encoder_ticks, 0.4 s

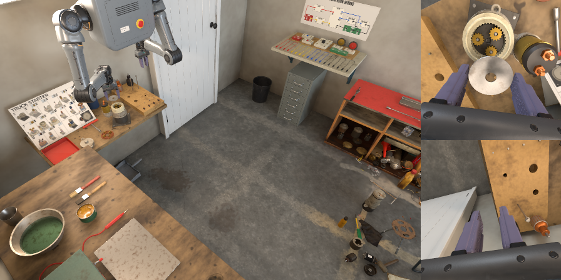R joints -32 -1 2 127 6 -95 -5, 251 -265 277, 0 0 -100, 6 100 0, 28. L joints -17 17 -44 106 2 -82 14, 211 66 182, 0 -1 -100, 51 86 0, 66. Torso joints 728. Base. Camera -1250 752 1266, 45 -54 -72, -76 -65 1
1689,2035,2075,3488,2117,967,1986,28,1854,2237,1547,3258,2068,1112,2207,66,728,0,0,2048

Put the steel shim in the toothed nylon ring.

1688,2036,2074,3488,2117,967,1987,28,1826,2299,1500,3274,2074,1157,2218,64,728,0,0,2048
